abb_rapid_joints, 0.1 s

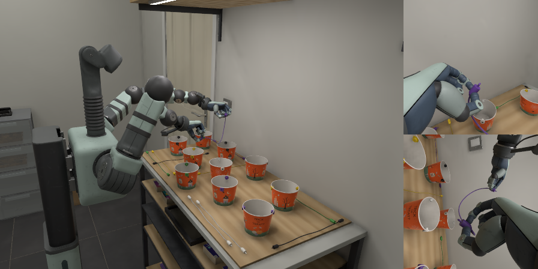R joints 151 0 64 115 63 14 -15, 497 13 240, 51 -30 -81, 80 51 31, 2, tips 15 28 90, 18 46 92, 5 37 53, -8 36 47. L joints 125 33 50 72 -1 -25 -7, 668 89 303, 5 -80 -59, -96 12 -25, 1, tips 14 -28 90, 16 -46 91, 5 -38 53, -9 -36 47. Torso joints 704. Base. Camera -99 -1065 677, 46 83 -32, 88 -47 2
T_ROB_R: MoveAbsJ [151.2,-0.2,63.7,114.5,62.7,13.8,-14.5], vmax, fine, tool0;
T_ROB_R: g_MoveTo 1.5;
T_ROB_R: Set_thumb [15.3,27.9,90.4];
T_ROB_R: Set_index [18.1,46.5,92.2];
T_ROB_R: Set_middle [5.2,37.5,52.8];
T_ROB_R: Set_ring [-8.3,36.4,46.7];
T_ROB_L: MoveAbsJ [125.5,33.3,50.3,71.9,-0.8,-25.3,-7.5], vmax, fine, tool0;
T_ROB_L: g_MoveTo 1.2;
T_ROB_L: Set_thumb [14.5,-28.2,90.1];
T_ROB_L: Set_index [15.6,-46.4,91.2];
T_ROB_L: Set_middle [5.3,-37.5,53.2];
T_ROB_L: Set_ring [-8.7,-35.8,47.3];
Set_torso [704.5];
Set_base [0.0,0.0,0.0];

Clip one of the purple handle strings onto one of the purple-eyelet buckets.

T_ROB_R: MoveAbsJ [150.1,2.0,63.7,113.9,64.5,9.0,-8.4], vmax, fine, tool0;
T_ROB_R: g_MoveTo 0.0;
T_ROB_R: Set_thumb [16.3,36.3,86.4];
T_ROB_R: Set_index [17.5,38.4,87.0];
T_ROB_R: Set_middle [5.2,37.5,52.7];
T_ROB_R: Set_ring [-8.3,36.5,46.6];
T_ROB_L: MoveAbsJ [126.0,34.8,49.2,76.6,-0.2,-24.0,-15.1], vmax, fine, tool0;
T_ROB_L: g_MoveTo 0.0;
T_ROB_L: Set_thumb [16.5,-42.7,83.3];
T_ROB_L: Set_index [19.6,-31.4,79.3];
T_ROB_L: Set_middle [5.3,-37.1,53.9];
T_ROB_L: Set_ring [-8.6,-35.4,48.0];
Set_torso [705.4];
